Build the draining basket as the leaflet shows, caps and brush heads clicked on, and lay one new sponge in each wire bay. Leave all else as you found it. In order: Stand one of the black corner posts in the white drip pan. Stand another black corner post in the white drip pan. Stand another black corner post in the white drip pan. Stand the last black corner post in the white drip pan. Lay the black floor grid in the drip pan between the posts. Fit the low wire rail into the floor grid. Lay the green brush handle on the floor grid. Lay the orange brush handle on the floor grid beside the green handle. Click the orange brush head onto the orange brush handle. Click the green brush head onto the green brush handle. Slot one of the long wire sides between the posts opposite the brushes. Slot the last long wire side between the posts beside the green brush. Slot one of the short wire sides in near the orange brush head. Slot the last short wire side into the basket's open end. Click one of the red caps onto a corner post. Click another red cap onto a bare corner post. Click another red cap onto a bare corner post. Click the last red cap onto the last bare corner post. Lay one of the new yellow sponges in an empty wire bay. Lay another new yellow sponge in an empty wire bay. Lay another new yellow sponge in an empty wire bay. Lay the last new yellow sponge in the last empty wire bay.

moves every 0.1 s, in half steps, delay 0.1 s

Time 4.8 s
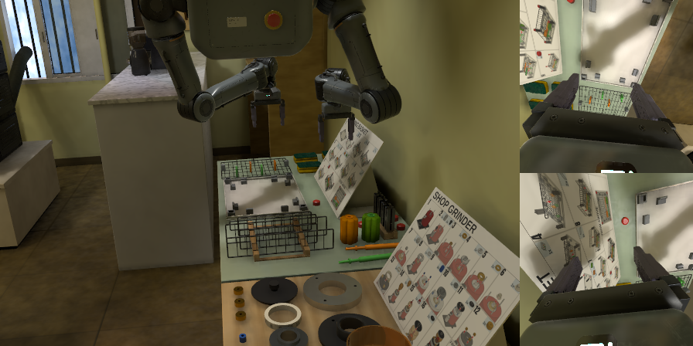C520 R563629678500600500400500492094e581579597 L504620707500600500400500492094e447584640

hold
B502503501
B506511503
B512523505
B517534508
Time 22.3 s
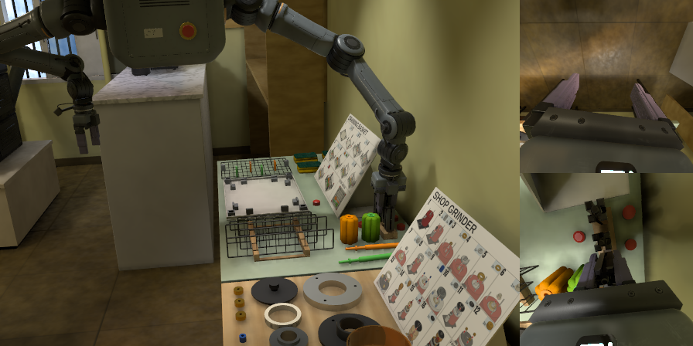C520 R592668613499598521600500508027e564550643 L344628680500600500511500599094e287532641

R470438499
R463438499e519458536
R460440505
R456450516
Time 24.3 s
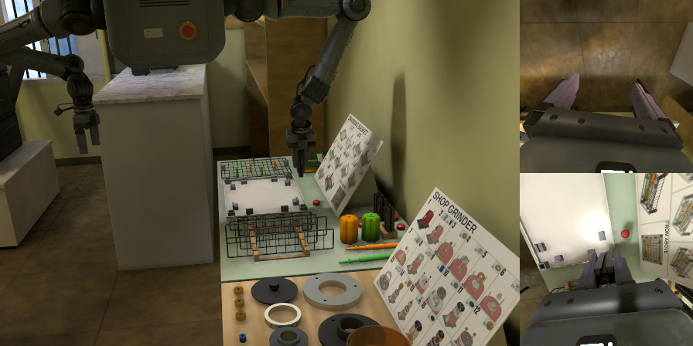C520 R528646666498598521600500508027e574517667 L343628680500600500511500599094e287532641

R431498570
R459498544
R486500514
hold
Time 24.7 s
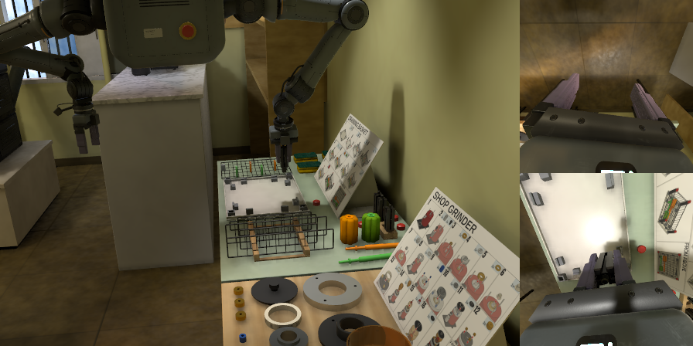C520 R516646679498598521600500508027e573521670 L343628680500600500511500599094e287532641

R502500499
hold
hold
R502500499
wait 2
R467500532
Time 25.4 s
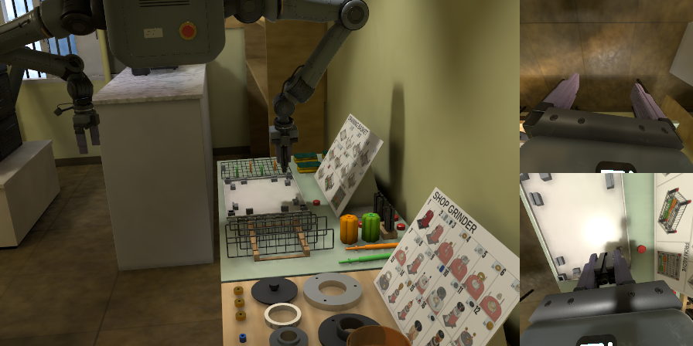C520 R516646678498598521600500508027e573522670 L343628680500600500511500599094e287532641

R434502565
R420500579
R423500579e474560544
R427500578
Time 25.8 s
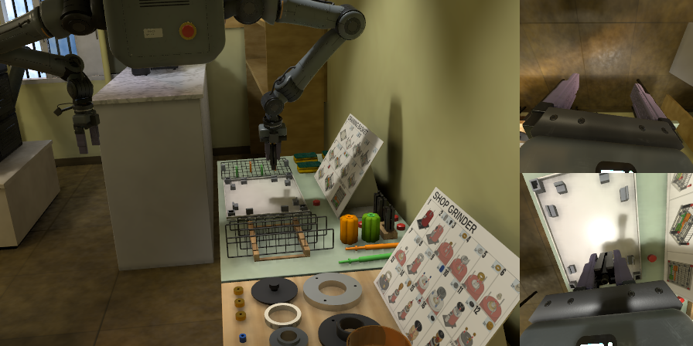C520 R504646690498598521600500508027e570530674 L343628680500600500511500599094e287532641

R424498578
R425498575
R426500577
R427500575
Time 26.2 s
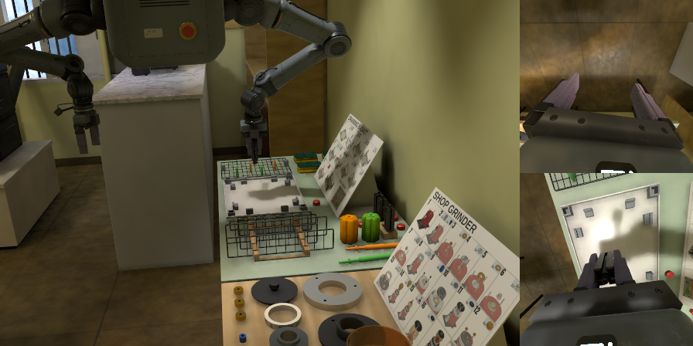C520 R487646707498598521600500508027e561545686 L343628680500600500511500599094e287532641

R425500575
R425500575
R428506573
R442530561
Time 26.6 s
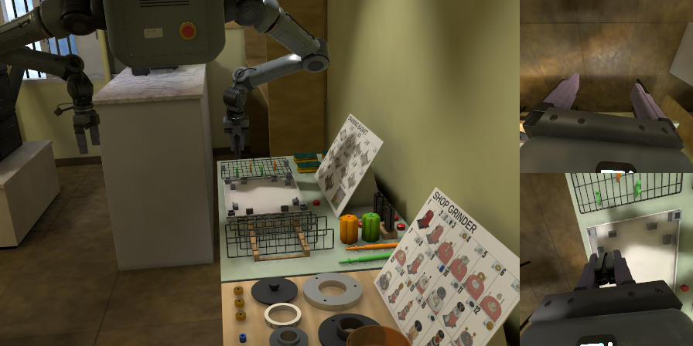C520 R471646724498598521600500508027e545557699 L343628680500600500511500599094e287532641

R454556545
R477566522
R494562505
R503548497
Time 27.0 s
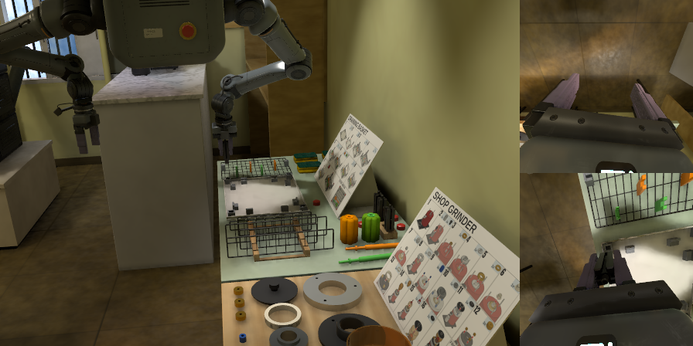C520 R460656735498598520600500508027e532564704 L343628680500600500511500599094e287532641

R503534497
R502526499
R502522499
R502514499
